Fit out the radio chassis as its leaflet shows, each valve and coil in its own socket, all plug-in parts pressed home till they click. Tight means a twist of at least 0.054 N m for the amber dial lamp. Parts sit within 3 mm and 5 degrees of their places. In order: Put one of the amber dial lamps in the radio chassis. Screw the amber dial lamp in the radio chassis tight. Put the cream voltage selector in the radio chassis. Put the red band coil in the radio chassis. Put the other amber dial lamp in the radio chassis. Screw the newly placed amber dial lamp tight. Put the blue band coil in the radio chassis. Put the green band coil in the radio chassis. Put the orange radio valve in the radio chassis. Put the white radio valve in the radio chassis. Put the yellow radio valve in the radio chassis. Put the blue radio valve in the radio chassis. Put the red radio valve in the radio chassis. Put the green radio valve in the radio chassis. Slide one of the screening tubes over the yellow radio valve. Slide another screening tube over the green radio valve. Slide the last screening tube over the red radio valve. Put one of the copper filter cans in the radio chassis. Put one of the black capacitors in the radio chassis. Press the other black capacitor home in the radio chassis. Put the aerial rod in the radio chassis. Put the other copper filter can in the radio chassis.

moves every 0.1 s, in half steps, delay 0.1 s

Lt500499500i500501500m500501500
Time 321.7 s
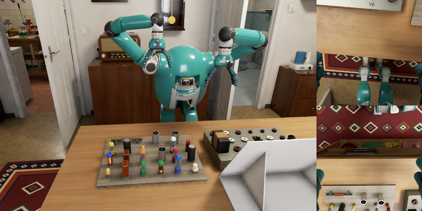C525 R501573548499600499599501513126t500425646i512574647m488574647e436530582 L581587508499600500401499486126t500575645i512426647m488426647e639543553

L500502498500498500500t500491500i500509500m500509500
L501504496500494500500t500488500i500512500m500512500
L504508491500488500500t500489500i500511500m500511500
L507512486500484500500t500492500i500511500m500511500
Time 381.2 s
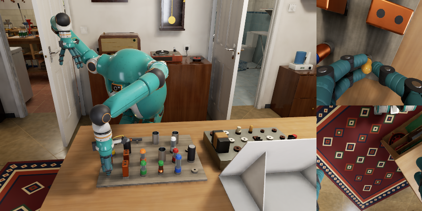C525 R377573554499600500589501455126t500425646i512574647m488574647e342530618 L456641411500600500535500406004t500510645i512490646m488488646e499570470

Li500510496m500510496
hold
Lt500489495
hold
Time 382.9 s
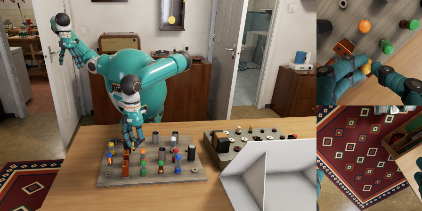C525 R377573554499600500589500455126t500425646i512574647m488574647e342530618 L484617422500600499575500433003t500509645i512491646m488488646e530553480

L602496540502462500500
L599494538502464500500
L599494538502464500500
L600494540500462500500
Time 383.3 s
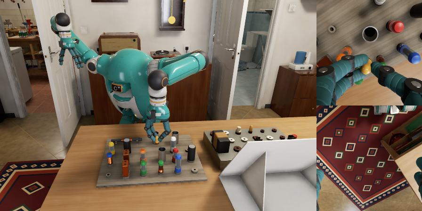C525 R377573554499600500589501455126t500425646i512574647m488574647e342530618 L506616431500600500590500457003t500509645i512491646m488488646e550555491

L600494540500462500500
L598494539502464500500
L599494538501464498500
L599494538501464498500
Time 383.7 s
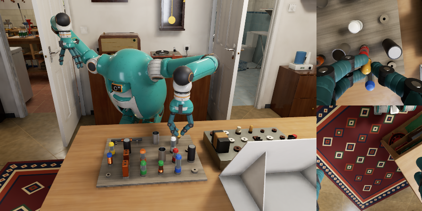C525 R377573554499600500589500455126t500425646i512574647m488574647e342530618 L528615440499600500599501485003t500509645i512491646m488488646e565562504

L600496540502464500500e543540560
L598496539500464500500e537534559
L598496539500462500500e530524559
L600496540501462498500e524510556
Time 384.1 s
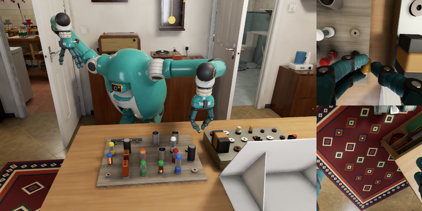C525 R377573554499600500589501455126t500425646i512574647m488574647e342530618 L550614449499600500599501513003t500509645i512491646m488488646e574569517

L599496538502464500500e518498551
L599496538502464500500t500489496i500508497m500511496e512480553
L599494538500462498500e510480549
L599494538500462498500e506484544
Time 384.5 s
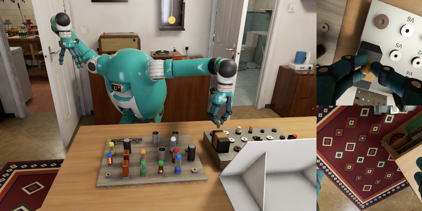C525 R377573554499600500589501455126t500425646i512574647m488574647e342530618 L573613458499600500591501541003t500510645i512491646m488489646e579569530

L598494539500464500500e504482536
L599496538500464500500e503488528
L602496540500462498500e503496520
L600496540501462498500e500500510
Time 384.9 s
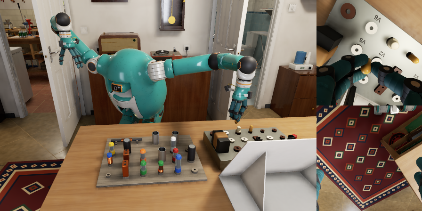C525 R377573554499600500589501455126t500425646i512574647m488574647e342530618 L595611466499600500576501565003t500509645i512491646m488489646e580566538

L600500540501464498500e500500502
L599510538500464498500
L595526535500462498500
L584542534500464498500
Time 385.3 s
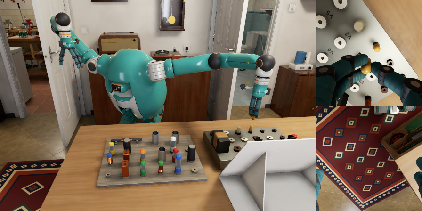C525 R377573554499600500589501455126t500425646i512574647m488574647e342530618 L617612475500600500554500584003t500509645i512491646m488489646e580566538

L561554523500468498500
L538558512500474498500
L518548506500482498500e505524497
L507534503500488500500
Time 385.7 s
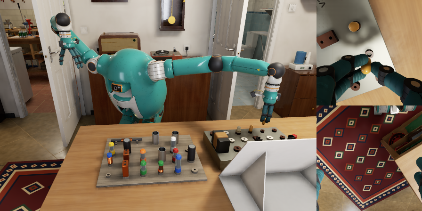C525 R377573554499600500589501455126t500425646i512574647m488574647e342530618 L631623481500600500532500595003t500509645i512491646m488489646e580569535

L500518500500494500500
L500504500
hold
hold
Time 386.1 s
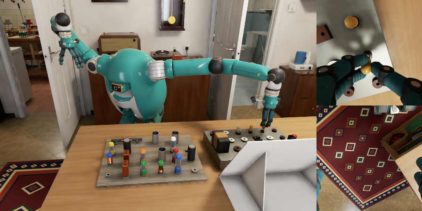C525 R377573554499600500589501455126t500425646i512574647m488574647e342530618 L632628481500600500527500596003t500509645i512491646m488489646e580571535

L498504500
L498506500
L498508500
L498510500
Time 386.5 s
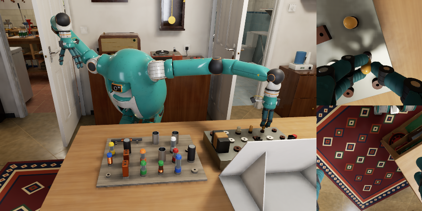C525 R377573554499600500589501455126t500425646i512574647m488574647e342530618 L632629481500600500527500596003t500509645i512491646m488489646e581572535

L500510500
L500510500
L500508500m500511494
hold
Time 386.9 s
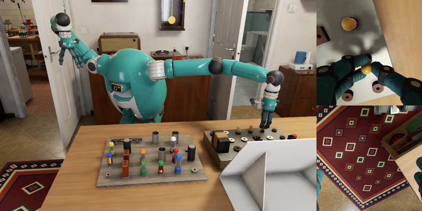C525 R377573554499600500589501455126t500425646i512574647m488574647e342530618 L631630481500600500527500596003t500510645i512491646m488489646e581572536

hold
hold
L502504500500514500500
L504504499500534500500
L504504499500564500500
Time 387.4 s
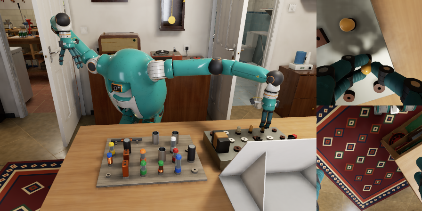C525 R377573554499600500589501455126t500425646i512574647m488574647e342530618 L631630481500600500534500594002t500510645i512491646m488489645e581572536

L503504497500590500500
L503504497500600500500e501508494
L503502495500604500500
L501502496500604500500
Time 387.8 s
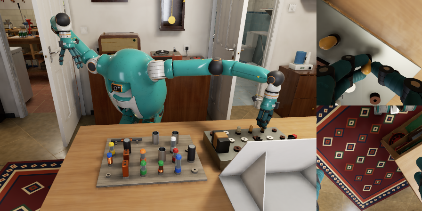C525 R377573554499600500589501455126t500425646i512574647m488574647e342530618 L632631481499600500585501553002t500510645i512491646m488489645e581573535

L501502496500604500500e499506496
L499502496500604500500
L499502496500604500500
L497502497500604500500
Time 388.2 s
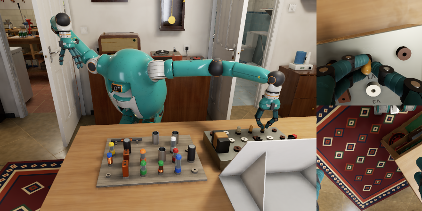C525 R377573554499600500589501455126t500425646i512574647m488574647e342530618 L632631480500600500598500478002t500510645i512491646m488489645e580574534

L498502499500604500500e501506504
L496502499500604500500
L496502499500604500500t500489495m500510497
L496502501500604502500
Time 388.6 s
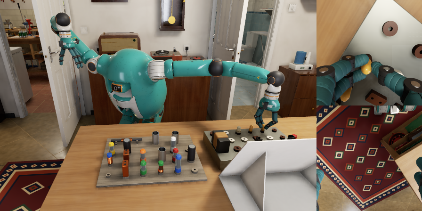C525 R377573554499600500589501455126t500425646i512574647m488574647e342530618 L632631480500600500554500416002t500510645i512491646m488489645e581574534

L496502501500604502500e500510502
L497502503500604500500
L495502503500604500500
L497502505502602500500
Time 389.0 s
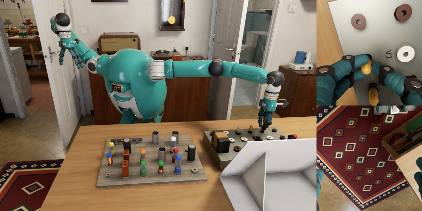C525 R377573554499600500589501455126t500425646i512574647m488574647e342530618 L631631480500600500479500402003t500510646i512491646m488489646e581575534

L497502505502604501500e499504504
L497502507500604502500
L499502506500604500500
L499502506500602500500e502504508
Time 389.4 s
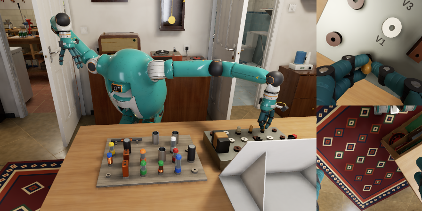C525 R377573554499600500589501455126t500425646i512574647m488574647e342530618 L630631480500600500417500445003t500510645i512491646m488489646e581575535

L499502506502604500500
L502502508502604500500
L504502507500602502500e500502500
L503502505500592502500e500508500
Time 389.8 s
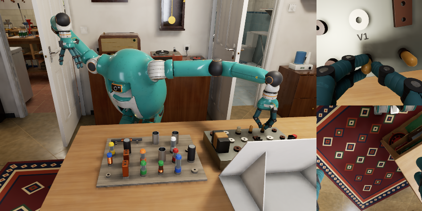C525 R377573554499600500589501455126t500425646i512574647m488574647e342530618 L630631481500600500402500520003t500510645i512491646m488489646e581575536

L503500505500576500500
L503500503500544500500
hold
L503500503502502500500
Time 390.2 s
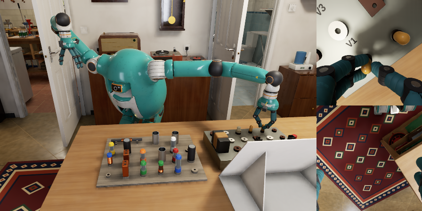C525 R377573554499600500589501455126t500425646i512574647m488574647e342530618 L630631481499600500421500561003t500510645i512491646m488489646e581575537

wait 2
Lt500491496i500506498m500508497
L502498501t500497499i500502499m500503499
Lt500501500i500499500m500499500
L500498502500492500500t500502500i500498500m500498500
L500498502500466498500t500503500i500497500m500497500
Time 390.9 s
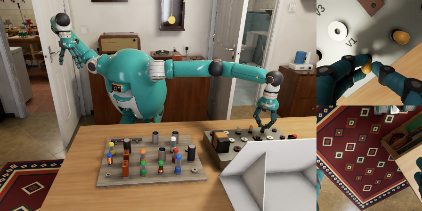C525 R377573554499600500589501455126t500425646i512574647m488574647e342530618 L630631481500600500421499562005t500511646i512490646m488489646e581575536

L500500502500436498500t500504500i500496500m500496500
L500500500500412500500t500505500i500494500m500494500e500500498
L500500498500400500500i500494500m500497500
L499500496500396500500i500495500m500499500e499502496
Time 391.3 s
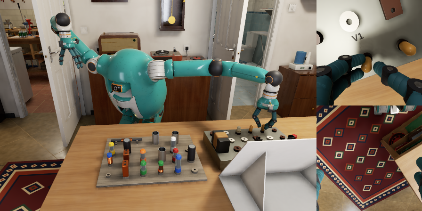C525 R377573554499600500589501455126t500425646i512574647m488574647e342530618 L630631481500600500403500523013t500515646i512486647m488484647e581575536

L499498496500396500500i500499500
L501500496500396500500
L501500498500396500500e499502496
L501500498500396500500
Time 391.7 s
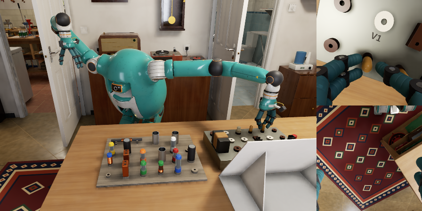C525 R377573554499600500589501455126t500425646i512574647m488574647e342530618 L630630480500600500415500447018t500517646i512482647m488483646e581574535

L501500498500396500500
L501500498500396498500
L504500499500396498500e500504500
L504500499500396500500
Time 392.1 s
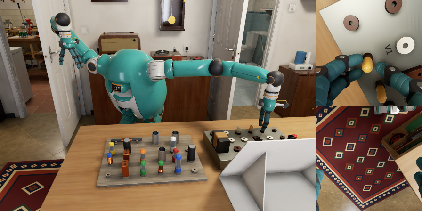C525 R377573554499600500589501455126t500425646i512574647m488574647e342530618 L631630480500600500478500402017t500517646i512483647m488483646e581574535

L504500499500396500500
L502500501500396500500
L503500503500396500500e500500500
L502500501500396500500
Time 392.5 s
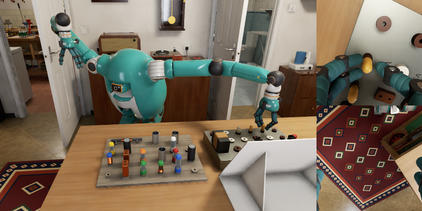C525 R377573554499600500589501455126t500425646i512574647m488574647e342530618 L631630480500600500554500416017t500517646i512483647m488483646e581573534

L502500501500396500500
L503500503500396500500e500500502
L501500504500396500500
L500500502500398500500
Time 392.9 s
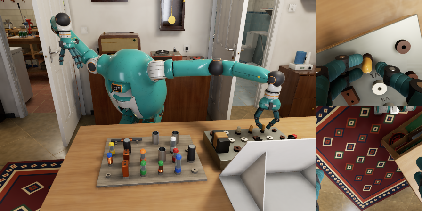C525 R377573554499600500589501455126t500425646i512574647m488574647e342530618 L632630480500600500598500480017t500517646i512483647m488483646e580573534

L499500502500398500500e501502506
L499500504500396500500
L499502504500396500500
L499500502502396500500
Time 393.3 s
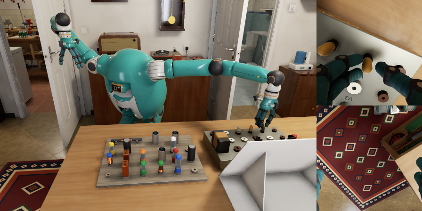C525 R377573554499600500589501455126t500425646i512574647m488574647e342530618 L632630481500600500584500555017t500517646i512483647m488483646e581573535

L496500501500396500500e501498504
L496500501500396500500
L499500502500398500500
L498500500500406500500e500500502
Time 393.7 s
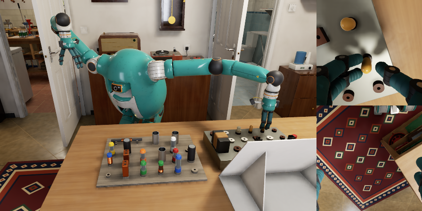C525 R377573554499600500589501455126t500425646i512574647m488574647e342530618 L631631481500600500529500596017t500517646i512483647m488483646e581572536

L498500499500422500500
L498500499500454500500
hold
hold
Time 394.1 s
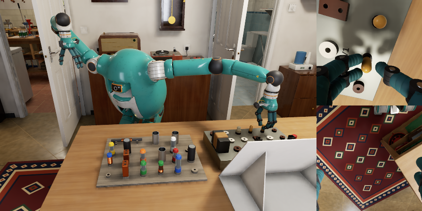C525 R377573554499600500589501455126t500425646i512574647m488574647e342530618 L631630481500600500465500594017t500517646i512483647m488483646e581572536

hold
L500502500t500494500i500505500m500505500
hold
L500502500t500494500i500505500m500505500
Lt500494500i500505500m500505500
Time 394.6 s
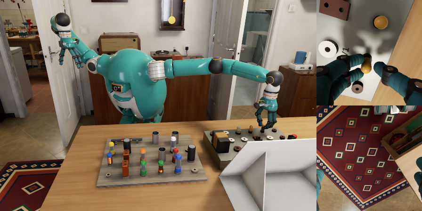C525 R377573554499600500589501455126t500425646i512574647m488574647e342530618 L631631481500600500464500593011t500514646i512486647m488486647e581572536

L500502500t500494500i500501500m500501500
L500502500500504500500t500495498i500503499m500503499
L502502500500532500500t500491495i500507497m500507497
L504502499500564500500t500488493i500511495m500511495
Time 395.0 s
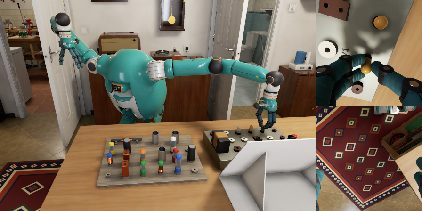C525 R377573554499600500589501455126t500425646i512574647m488574647e342530618 L631631482500600500465500594006t500510647i512487647m488487647e581572536

L504502499500588500500m500510496e500508500
L504500499500600500500t500487494i500511496m500510496
L503500497500604500500m500509497
L501498498500604500500
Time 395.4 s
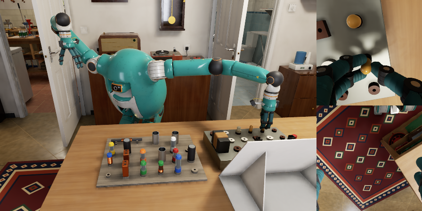C525 R377573554499600500589501455126t500425646i512574647m488574647e342530618 L632631481500600500525500597003t500509645i512489646m488489646e581573536

L501498498500604500500e501506496
L501500498500604500500
L501498498500606500500
L499498496500606500500e501502494
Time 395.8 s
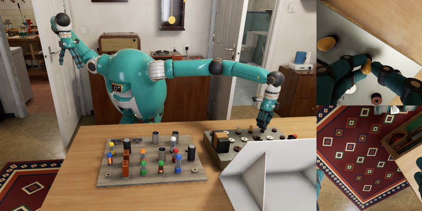C525 R377573554499600500589501455126t500425646i512574647m488574647e342530618 L632631481500600500586500550003t500509645i512489646m488490646e581573535

L499498496500604500500
L498498499500604500500
L498498499500604500500e501506498
L498498499500604500500
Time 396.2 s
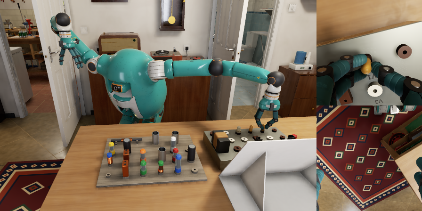C525 R377573554499600500589501455126t500425646i512574647m488574647e342530618 L632631480500600500596500473003t500510645i512489646m488490646e581573534

L498498499500604500500
L498498499502604500500
L496498501502606500500e502504500
L496498501500604500500
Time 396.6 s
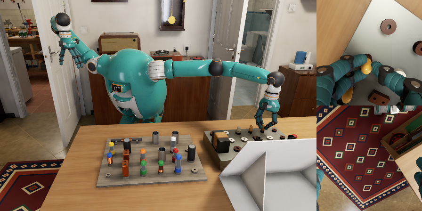C525 R377573554499600500589501455126t500425646i512574647m488574647e342530618 L632631480500600500548500413003t500510645i512489646m488490646e580574533

L496498501500604500500
L497498503500604500500
L499498502500604502500e499506502
L499498502500604502500
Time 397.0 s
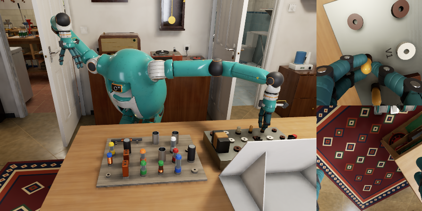C525 R377573554499600500589501455126t500425646i512574647m488574647e342530618 L631631480500600500471500404003t500510646i512489646m488490646e581574535

L499498504500604500500
L499498504500604500500e500502510
L499498504500606500500
L501498504500604500500
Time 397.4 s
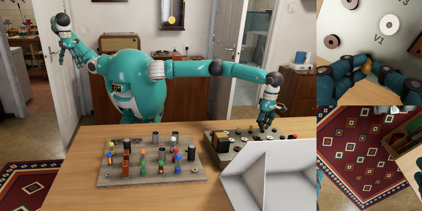C525 R377573554499600500589501455126t500425646i512574647m488574647e342530618 L630631480500600500412500453003t500510646i512489646m488490646e581575535

L501496504500604500500e502504500
L501498504500602500500
L503498503500594500500
L503496503500578500500
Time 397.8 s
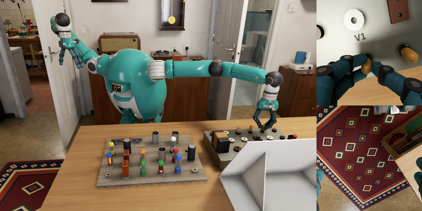C525 R377573554499600500589501455126t500425646i512574647m488574647e342530618 L630631481500600500404500529003t500510646i512489646m488490646e581576537

L502496501500546500500
hold
L500498500500502500500
hold
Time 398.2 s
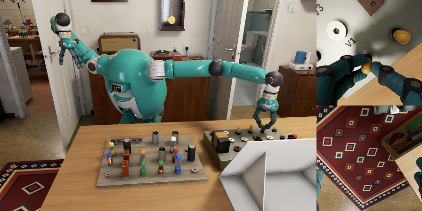C525 R377573554499600500589501455126t500425646i512574647m488574647e342530618 L630631481500600500422500563003t500510646i512489647m488490646e581575537

Lt500490495i500507497m500506497
L500496500t500497499i500503499m500502499
L500494500t500501500i500499500m500499500
Lt500502500i500498500m500498500
L500496500500494500500t500503500i500497500m500497500
L500496500500466500500t500504500i500496500m500496500e500506500
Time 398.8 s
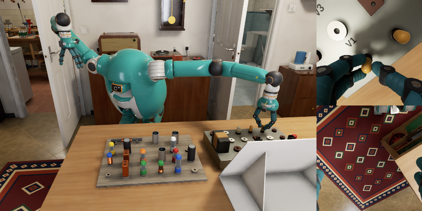C525 R377573554499600500589501455126t500425646i512574647m488574647e342530618 L630631481500600500422500562007t500512646i512487647m488488647e581575537

L498498499500434500500t500506500i500494500m500494500
L500502498500410500500i500496500m500496500
L500500498500400500500t500502499i500499500m500498500
L499500496500396500500e498500499
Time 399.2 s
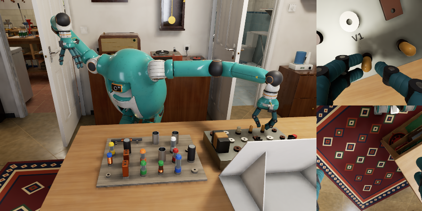C525 R377573554499600500589501455126t500425646i512574647m488574647e342530618 L630631481500600500403500523017t500517646i512482647m488483647e581575536

L499500496500392500500
L501500498500392500500e499502496
L501500498500394500500
L501500498500394500500
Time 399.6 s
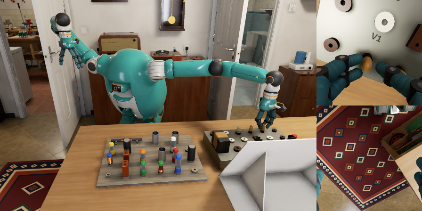C525 R377573554499600500589501455126t500425646i512574647m488574647e342530618 L630631480500600500416500445017t500517645i512483647m488483647e581575535

L501500498500394500500e499500496
L503500497500392498500
L504500499500392498500
L504498499500392500500e499500494
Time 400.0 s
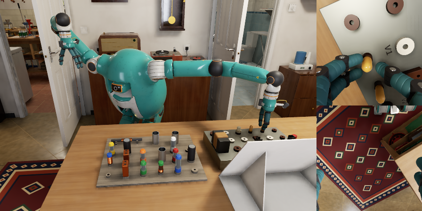C525 R377573554499600500589501455126t500425646i512574647m488574647e342530618 L631631480500600500482500402017t500517645i512483647m488483647e581574535

L502498500500394500500
L502500501500394500500
L503500503500396500500e501500498
L502500501500404500500
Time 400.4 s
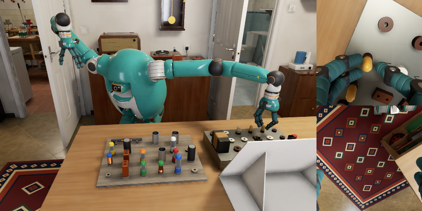C525 R377573554499600500589501455126t500425646i512574647m488574647e342530618 L631630480500600500559500419017t500517645i512483647m488483647e581574534

L502500501500420500500
L500500502500452500500
hold
L500500500500498500500
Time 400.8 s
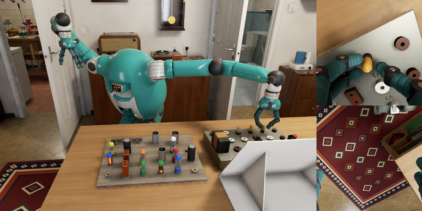C525 R377573554499600500589501455126t500425646i512574647m488574647e342530618 L632630480500600500593500464017t500517645i512483647m488483647e580573534

hold
Lt500497500i500505500m500504500
L502502500t500496500i500506500m500505500
L502502501t500496500m500505500
Lt500496500i500506500m500505500
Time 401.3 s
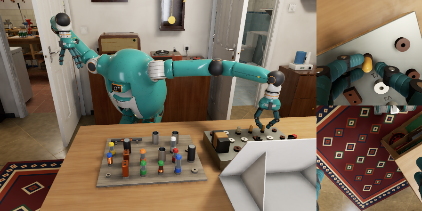C525 R377573554499600500589501455126t500425646i512574647m488574647e342530618 L632630480500600500594500465013t500515645i512486647m488485647e580573534

L500502500t500496501i500506500m500501500
Lt500496500i500501499
L502502500500506500500t500499500i500503499m500502499
L500502500500530500500t500494497i500507497m500507498
